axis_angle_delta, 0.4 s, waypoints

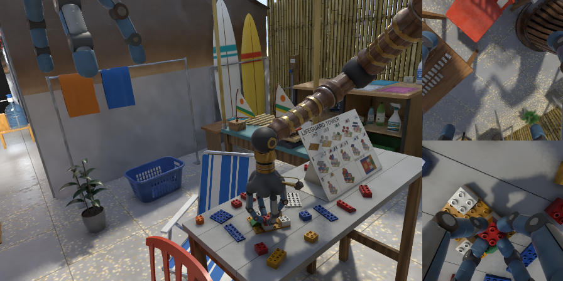R 506 -66 49, 0 0 -100, 44 90 0, 25, tips 0 -23 178, 22 0 178, 0 22 178, -22 0 178. L 369 479 633, 0 0 -100, 0 -100 0, 195, tips 0 110 179, 110 0 179, 0 -110 179, -110 0 179. Base. Camera -65 572 642, 75 -57 -33, -63 -77 -10

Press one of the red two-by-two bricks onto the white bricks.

right position: 0.0 0.0 0.2; gripper: 2.9; thumb: 0.0 -0.3 0.0; index: 0.1 0.0 0.0; middle: 0.0 0.2 0.1; ring: -0.2 0.0 0.1
left position: 0.0 0.0 0.1; rotation: 0.82 0.57 0.03 0.2
base: 0.0 0.0 0.0
